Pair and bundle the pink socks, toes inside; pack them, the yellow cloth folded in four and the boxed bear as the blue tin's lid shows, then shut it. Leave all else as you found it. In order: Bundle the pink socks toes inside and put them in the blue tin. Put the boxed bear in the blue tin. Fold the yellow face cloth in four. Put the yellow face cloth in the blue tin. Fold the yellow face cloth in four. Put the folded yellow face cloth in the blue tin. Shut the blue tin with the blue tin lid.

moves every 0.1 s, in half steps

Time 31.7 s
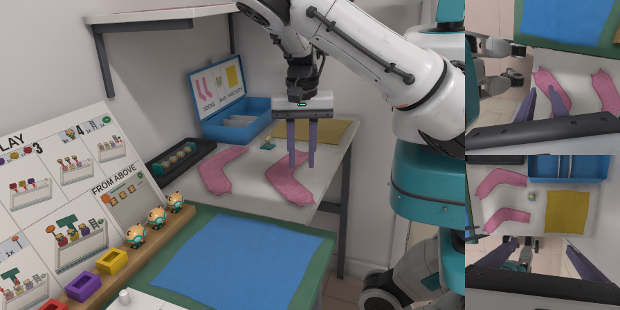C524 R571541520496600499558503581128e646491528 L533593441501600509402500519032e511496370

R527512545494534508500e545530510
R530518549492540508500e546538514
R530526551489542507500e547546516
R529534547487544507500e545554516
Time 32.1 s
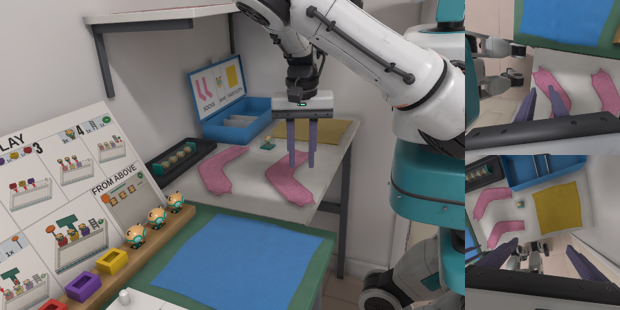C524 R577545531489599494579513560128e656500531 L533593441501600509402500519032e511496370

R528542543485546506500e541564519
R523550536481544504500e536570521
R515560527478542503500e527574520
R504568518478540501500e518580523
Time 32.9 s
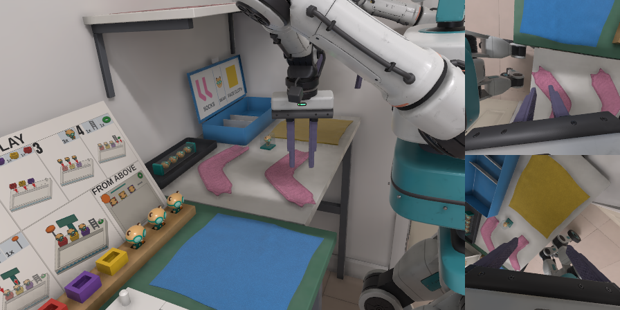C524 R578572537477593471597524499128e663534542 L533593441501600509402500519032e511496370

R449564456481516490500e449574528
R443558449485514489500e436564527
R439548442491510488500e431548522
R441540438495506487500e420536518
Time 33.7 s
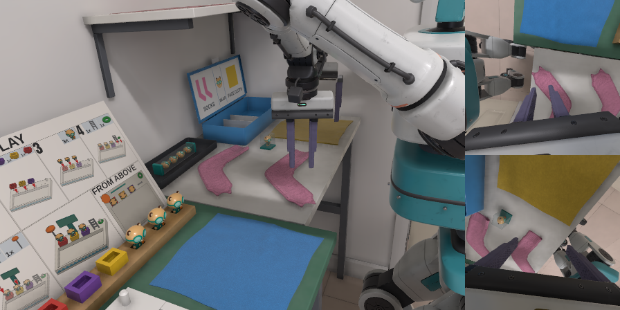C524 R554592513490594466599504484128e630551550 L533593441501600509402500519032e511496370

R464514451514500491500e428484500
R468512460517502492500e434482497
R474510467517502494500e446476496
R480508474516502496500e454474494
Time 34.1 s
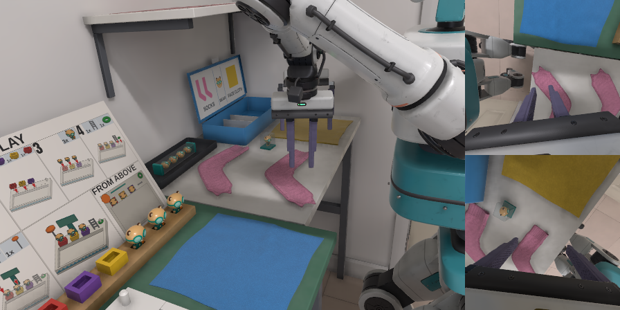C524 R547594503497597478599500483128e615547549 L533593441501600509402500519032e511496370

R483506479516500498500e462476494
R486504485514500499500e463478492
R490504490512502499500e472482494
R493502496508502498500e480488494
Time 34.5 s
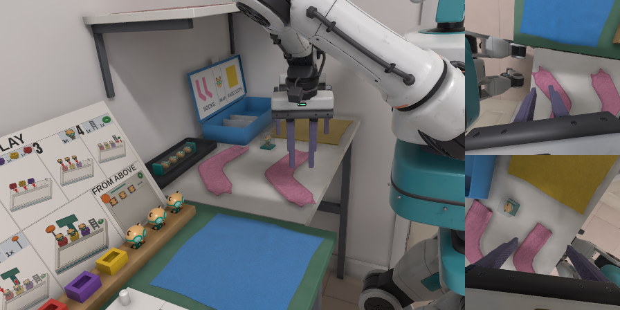C524 R544596500498599489598500482128e607542548 L533593441501600509402500519032e511496370

R495502497506500499500e487492497
Re493496497
hold
hold
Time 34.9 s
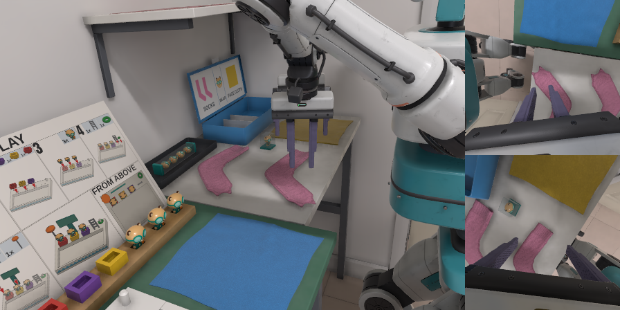C524 R543596500499600491598500482128e605541547 L533593441501600509402500519032e511496370

hold
hold
R500528500500500500460 L498532500
R500554500500500500460 L498564500
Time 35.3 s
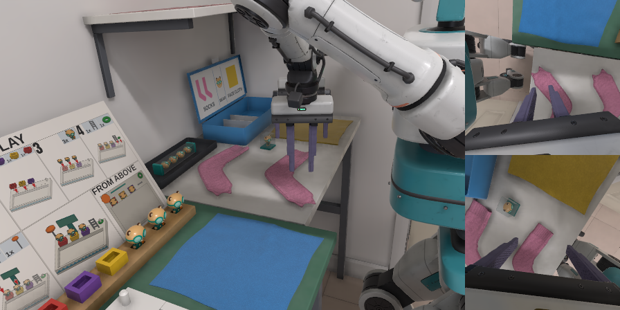C524 R543600500499600492598500482128e605542547 L533598441501600509402500519032e510497371

R499560502500500500460 L496570501
R499552502 L496560499
R500544500500500502460 L498550499
R500536500500500500460 L500542500500498500500
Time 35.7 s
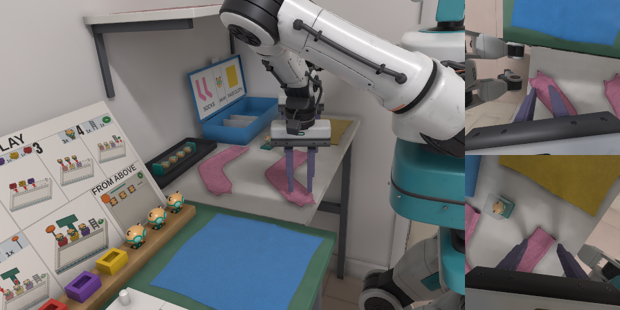C524 R543611500498600492598500482067e606547547 L532611441502600509402500518032e507502376

R500528500500500500460 L500532500
R500524500500500500475 L498524500
R500518500 L498518500
R500520500 L500520500
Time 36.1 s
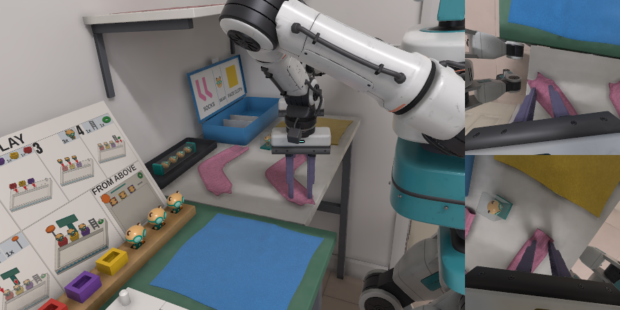C524 R543614500498600492598501482032e606549547 L532614441501600509402500518032e506505379

L498522500
R500520500
hold
hold
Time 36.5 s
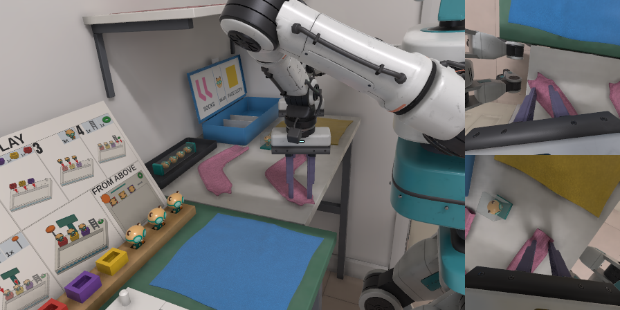C524 R543614500498600492598500482032e606549547 L532614441501600508402500518032e506505379

hold
hold
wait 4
R498512500 L498512499
R496506501498500500490 L496506499500500500490e504496499
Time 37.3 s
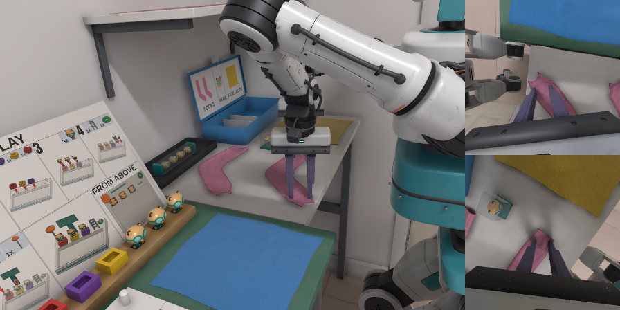C524 R543614500499600492598500482032e606549547 L532614441502600508402500518033e506505379

R494504501e500494500 L492504500e504496499
R492504502498500500490 L490504502500500500490
R490504502498500500490 L488504503
R490504502500500500490 L488504501500500500490
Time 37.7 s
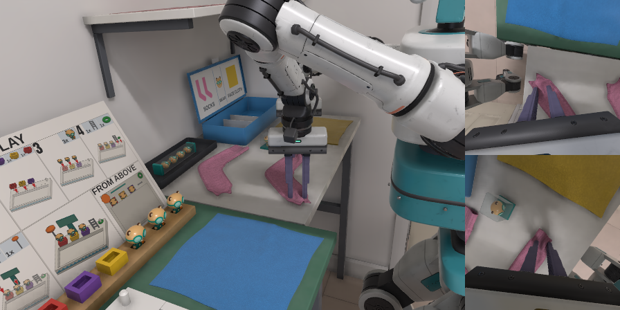C524 R541614500498600491598500482022e605548547 L530614442502600508402500518023e507505378

R490504502500500500490 L490504500500500500490
R490504502500500500492 L490504500500500500490
R494504501500500500494 L492504500500500500490
L498504499500500500494
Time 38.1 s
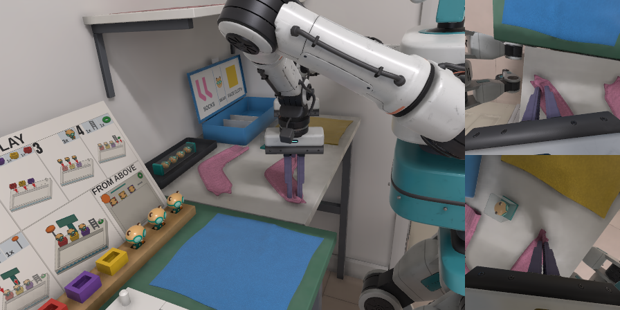C524 R540614500498600492598500482004e604548546 L529614442502600509402500518005e506505377

L498504500500500500494
hold
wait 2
R497462503501502504500 L496462501503500503500
R491420504504502507500 L491420504504502509500
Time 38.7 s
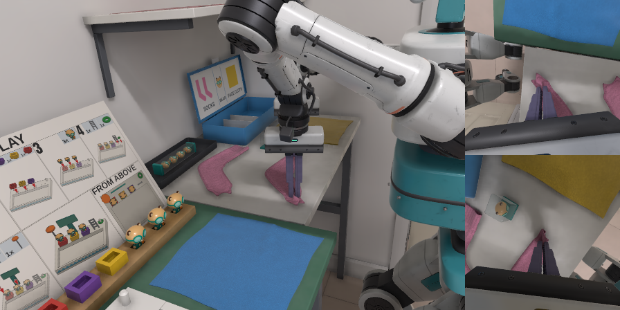C524 R539611501497600492598501482004e604547547 L528611442501600509402499518004e507504376

R476404510505500511500 L476404510505502511500
R457416516507500511500 L457416516505500511500e519466469
R432444524507500511500 L430444524505500511500e510482481
R412470528507500513500 L412470528507500513500
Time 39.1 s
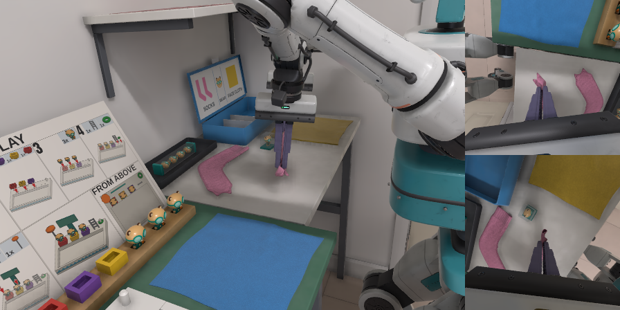C524 R530593504489599496598510482004e600540545 L519593446492599513402490518004e511497369

R403488533505502513500 L403490533507502513500
R403498533505502513500 L401498533505502513500
R403502533507500513500 L399500534505500513500
R401502533507500513500 L399502534505500513500e490518517
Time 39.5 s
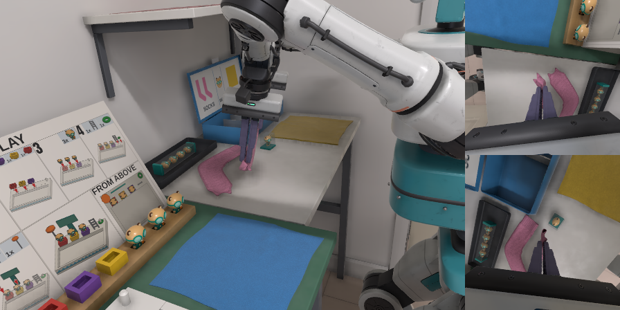C524 R509592511480598500596519482004e590539540 L497592453483597518404480518004e508501370

R401502533507500515500 L400502531507500513500e490518519
R403502533507502513500 L403500533507500513500e490520519
R411502531505502511500 L411500531504500509500
R420500527504500509500 L420500527504500507500
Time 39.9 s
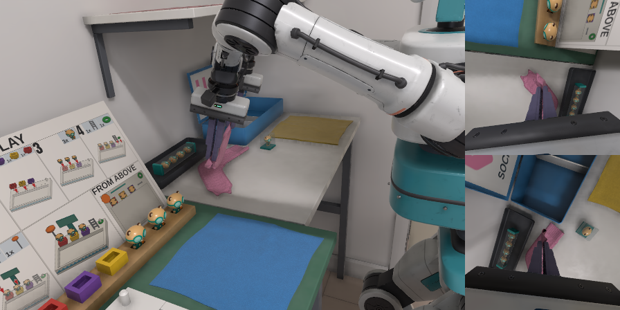C524 R488591518473596504594527482004e578539533 L476592460476595521405472517004e505506375

R430502524 L432500524
R441506520 L443504521
R470522511500500500500 L472520513500500500500
R503538503499500496500 L505538503499500496500
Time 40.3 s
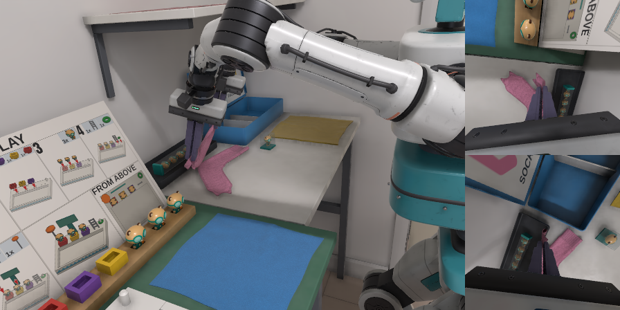C524 R476593522472596504594529482004e570539524 L464594464475594522406471517004e503512380

R530544497495500489500 L530540495495500489500
R543540492492500483500 L543538490492500481500
R547538491489500480500 L547538491489500480500
R545538492489500480500 L545538492489500480500
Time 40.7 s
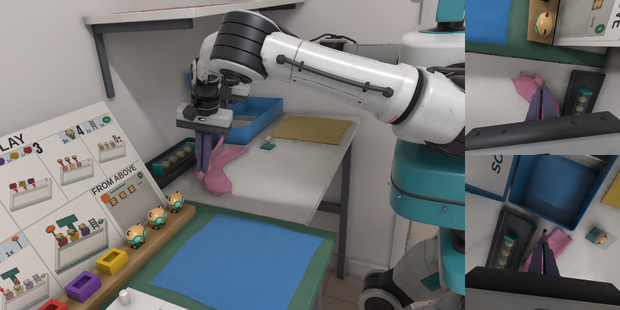C524 R485602521483599499597517481004e571543525 L472602462486598516403483519004e502516382

R537536491490500482500 L539536493492500481500
R531536493492500483500 L531534493492500483500
R525530494494500485500 L525530494493500485495
R521524495495500489506 L522526497495500489507
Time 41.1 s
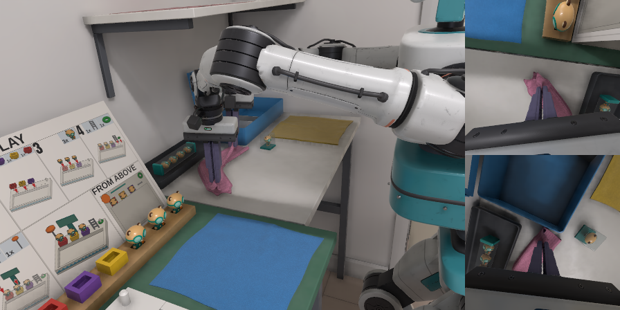C524 R492610519495600493598503480004e570546524 L480610461499600510402497519004e501522385

R516514496496500493500 L516514498497500495500
R512506497500500498517 L512506497498502499517
R510500498500500500500 L510502498e504490499
R510500500500500500524 L510500498500500500529
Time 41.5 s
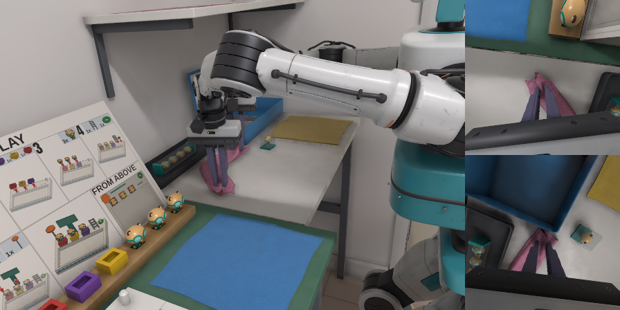C524 R495612519498600492598500480021e571547525 L483612460502600508402500520021e501522386

R508500498 L510500498
R510494498 L510494498
R514458497 L512460497500508502500
R518420498 L516430496499518502503
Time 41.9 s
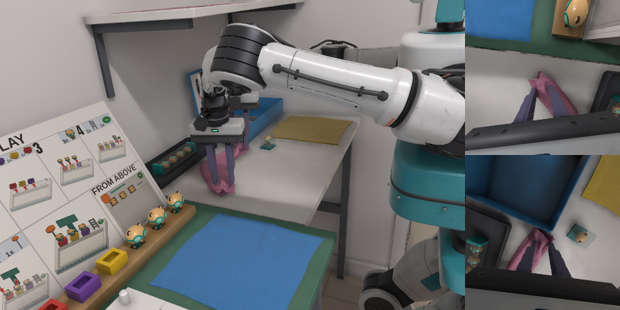C524 R497608518498600492598500480032e573546528 L485609460501600508403499522032e502519384

R520424506502490501500 L510442498495524503500
R520454516504478501503 L498474500493530504503
R521480522504468501500 L494494501493534506500
R522490524505464503500 L496500501493534506503
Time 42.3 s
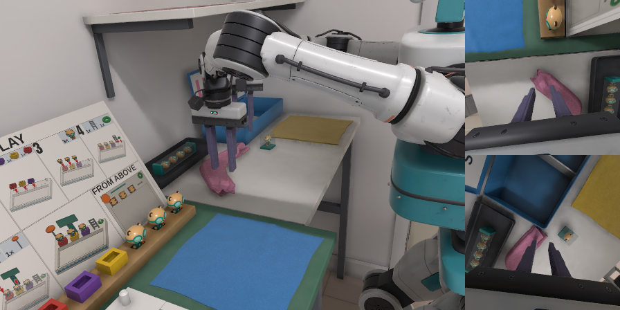C524 R501597521498600494600502495033e577540532 L486600460499600504410497543038e503516385

R524494525507464504500 L496500501493532506500
R522496526507464504500 L494500501493532506503
R522498526507464503500 L496498501493532506500
R522496526507464503500 L496498501493534506503
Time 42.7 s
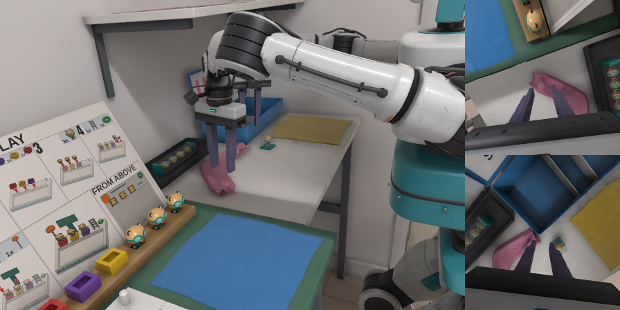C524 R506595526495600498597505523035e583540536 L485600460495600500423497564044e504517388

R522496526507464504500 L494500499495534505500
R522496526507464504503 L494500501495532505503
R522496524507464503500 L494500501494532508500
R522496524505464503500 L495500503493532506503e507494511
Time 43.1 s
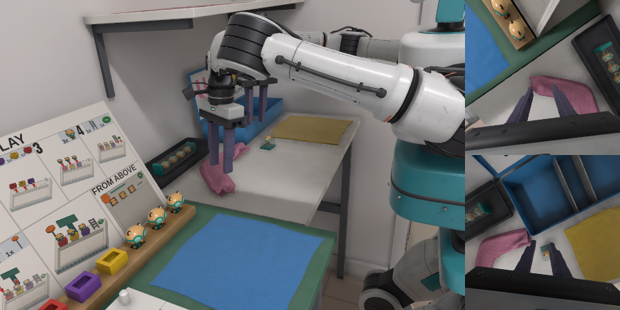C524 R511594532492600502587506549035e590540541 L484600460490599497442497582050e504517390

R522496526505464503500 L492500502493532506500
R522496526507464504500 L492500502495534505503
R522496524507464504500 L494500501495534505500
R521496522507466503500 L495500503495530505500
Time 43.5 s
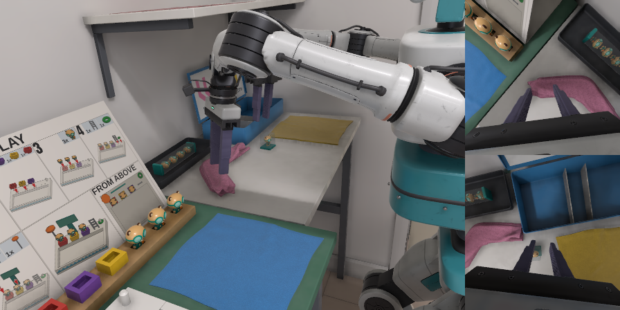C524 R516594537488599504570506572038e598540544 L482600460486599496465499594056e505516391

R513498513504480501500 L497500503495518505500
R503498505 L498500500499506502500
R500500502500500500500
R500500500 L500500500
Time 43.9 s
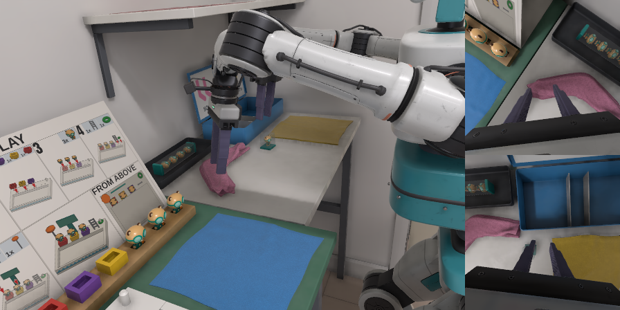C524 R518593539487599505563505578038e600540545 L481600461483598496473500596056e505516392

R500500502500498500503 L502504500
R509498510502484501500 L504528499499500504500
R519496520505470503500 L506550499496500509500
R522496526507464504500 L508550498496502509500
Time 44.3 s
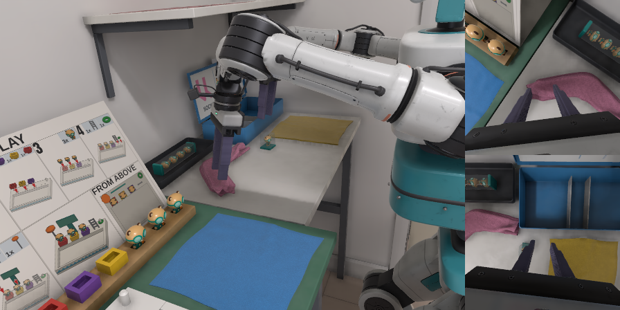C524 R520593541485599505553504585041e604540547 L482606460480598494473500596056e505518393

R522496526507464504500 L504538499499502506500
R522496526507464504500 L502528500
R522496524507466503500 L502522501
R513498513502480501500 L500514502
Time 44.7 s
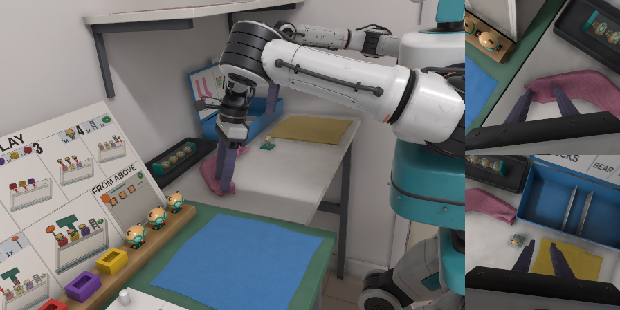C524 R525592547480598506528500596041e612541549 L483613460477597494474500597056e505520395

L499504502500500500490
R500500500500500500500 L497502507500500500490
L495502513500500500490
L495502515
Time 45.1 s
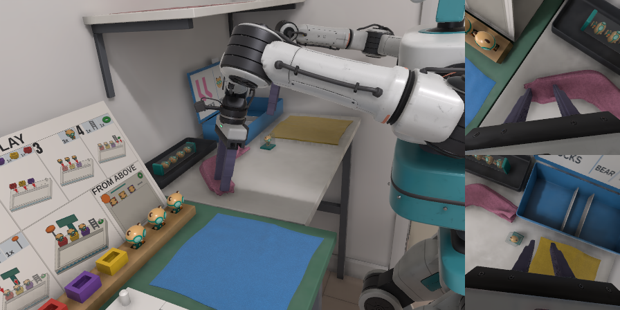C524 R526592547480598505525500597041e613541549 L482613462477597494474500597056e505521396

L496502517
L495502515498500500490
L497502515500500500490
L498502511500500500490
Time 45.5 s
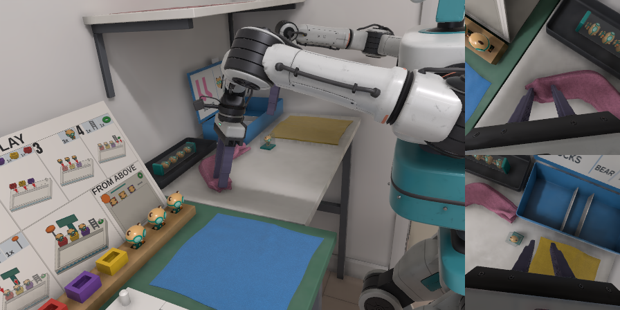C524 R526592548480598505526500597041e613541549 L482613465477597494474500597046e506523399

hold
L500502500500500500490
L500502498500500500490
L500502498500500500490
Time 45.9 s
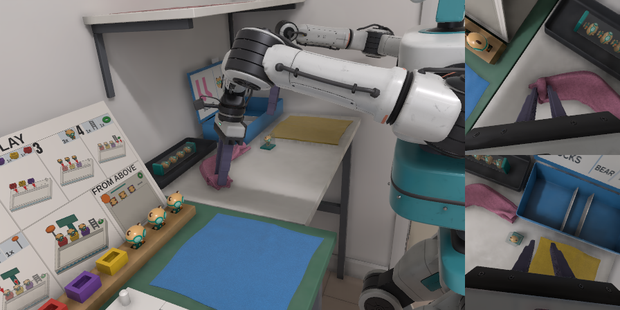C524 R526592548480598505526500597041e613541549 L481613466477597494474500597026e506523400

L500502498500500500490
L500502500500500500492
L500502500500500500492
hold
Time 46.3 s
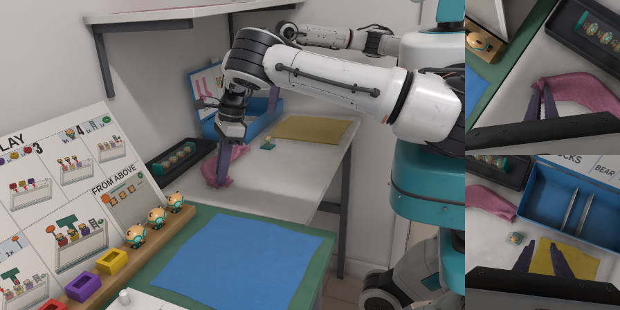C524 R526592548480598505526500597041e613541549 L482613466477597494474499597008e506523400

hold
L501474514503514503500
L503448532506528507500
L505440548506534507500e513468503
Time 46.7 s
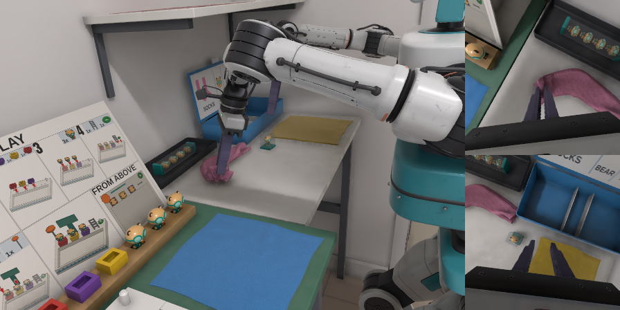C524 R526592547480598505526500597041e613541549 L482606471473596500487496599008e507520399

L505448558506534507500
L506460570508534506500
L508472578508534506500
L508488580508534508500
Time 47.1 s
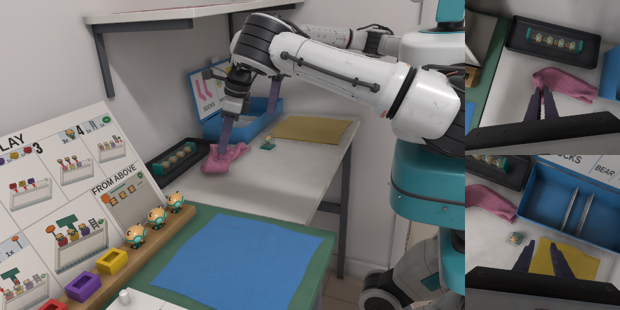C524 R525592548480598505526500597041e613541549 L484598487470595513514491599008e510518404

L510502580508534508500
L509518574508534508500
L507530566508532508500
L505534550508528506500
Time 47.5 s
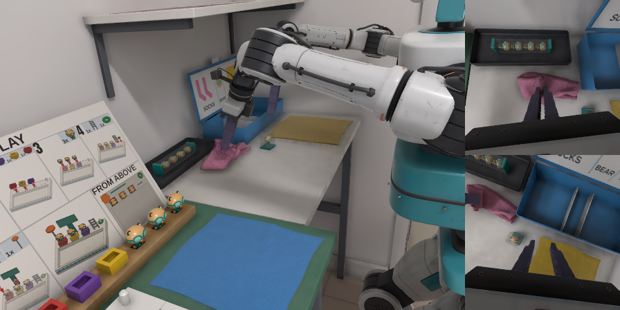C524 R525592548480598505526500597041e613541549 L486603502469592525538488592008e513524411

L502534536507524504500
L501532524505522505500
L502530518505518505504
L503518514503510503500
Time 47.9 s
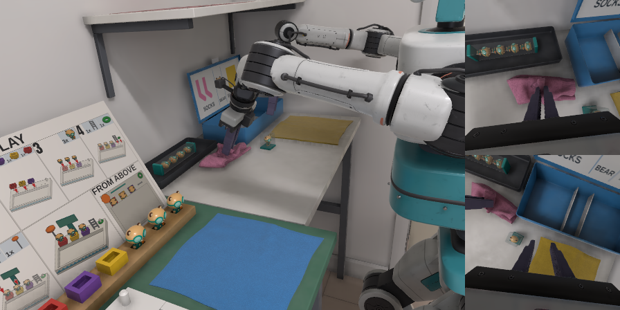C524 R525592548480598505526500597041e613541549 L486609507471590533552486584008e513530412

L504506509500504502516
L506500509500500500500
L506500509500500500516
L506500509500500500500
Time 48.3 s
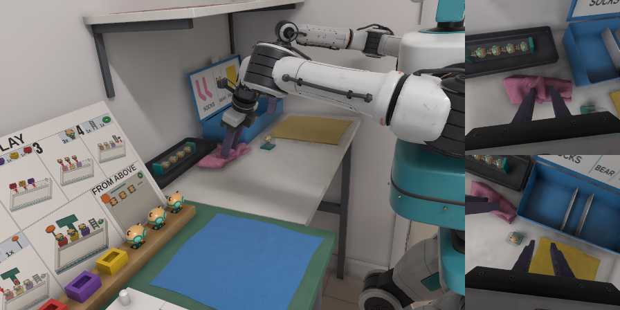C524 R525592548480598505526500597041e613541549 L487609509471590533553486584036e514531414

L507496511
L516474527
L525450535500500500506
L513438505
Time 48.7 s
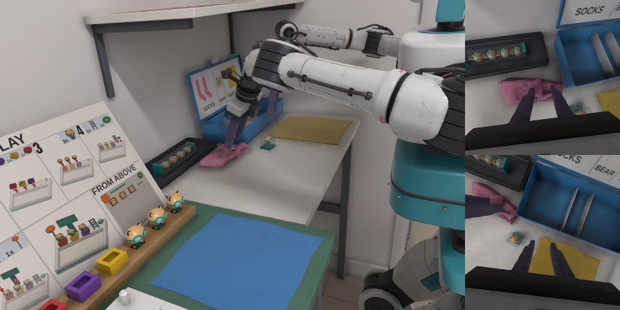C524 R526592548480598505526500597041e613541549 L491602514471590533553486584042e518530418

R495500495 L493440463
R472502467500498502500 L479460425
R450504442e452494488 L476484405e452452408
R439506430502498501500 L474494397
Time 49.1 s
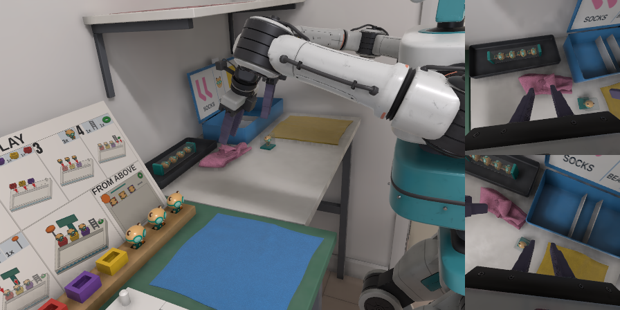C524 R518592539479598505524500597041e607540548 L487595497470589533553486584042e510519404

R436504428 L476496397
R438504428501498504500 L476496397
R438504426 L476496395
R438506428501498504500 L476496395
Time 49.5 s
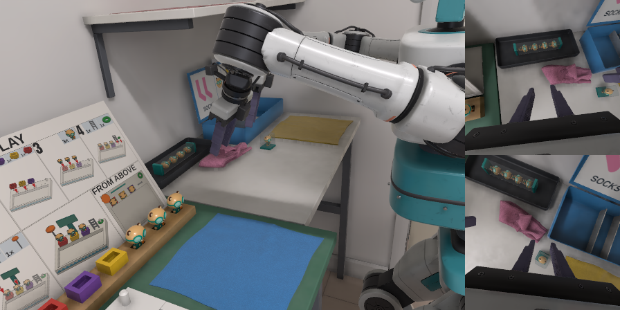C524 R504593523477597506523500597041e592540542 L482593475470589534553486584042e503514383

R438506428 L476496397e489488400
R438506428499498504500 L478496396e496492400
R438504428 L481496400500496498500e501498405
R438504428501498504500 L494498421498484492500e506496435
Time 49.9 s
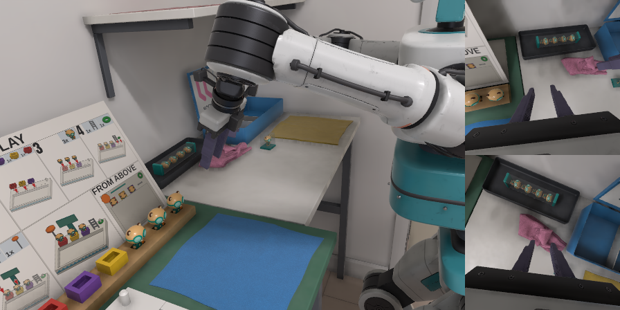C524 R491595507475597505522500597041e578540532 L477592453470590533550485585042e502512361

R438504428 L508500445499472488497e507492468
R439504430501498504500 L515500458499466486500
R442504433 L516500461499468488500
R463502457 L511500475498480492500
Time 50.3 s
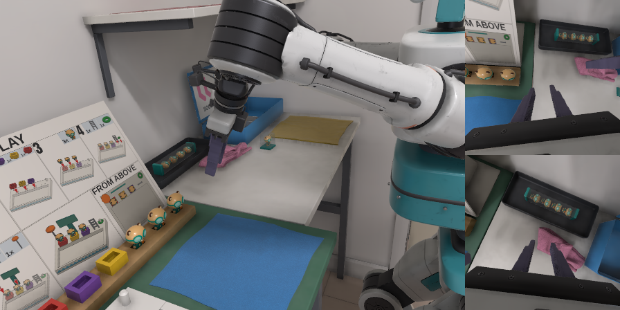C524 R478596492474596506521500598041e565539519 L480592444472592526528482594039e503511354

hold
hold
hold
hold
hold
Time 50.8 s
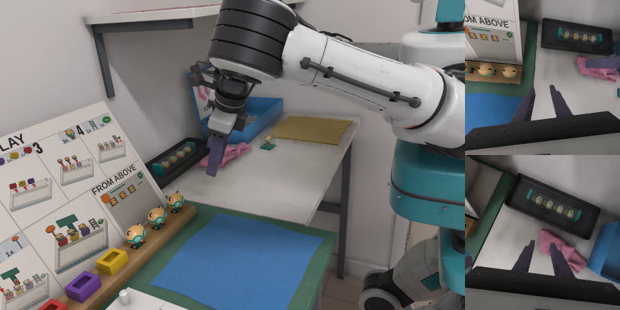C524 R477596492473596506521500598041e564539517 L481592444472593525527482595039e503510354

hold
R495530503498504492500 L508500482501486494500
R487556505496508482500 L516500463502470489500
R484558504496510481500 L517500457501466487500
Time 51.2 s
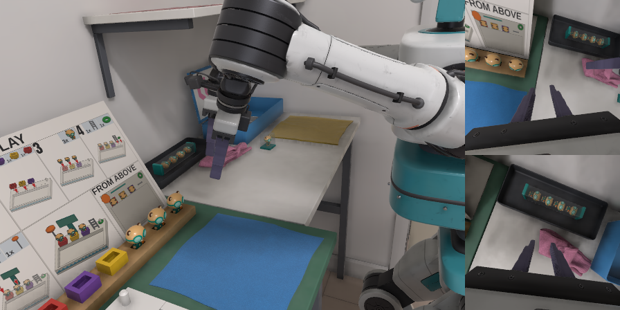C524 R476603493482598504525500597041e561542512 L483592439474594522512480597039e504510352

R488548503496508484500 L519500459499466486500
R493536504497506488500 L521500458499466486500
R497528503498504492500 L519500459499466488497e509492477
R498522500 L519498459501466487500e511492477
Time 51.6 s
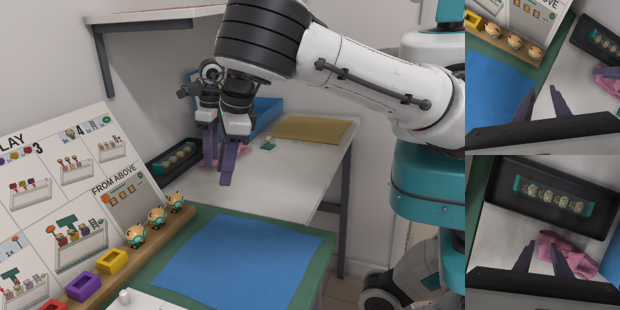C524 R474611493490600503529500596041e556544501 L487592430478596516485480597039e506509347

R498518500 L522498460501466485500
R499510502 L521500458499466486500
R501504504500500500487 L519500459499466486500
R502504508 L520500461499466486500
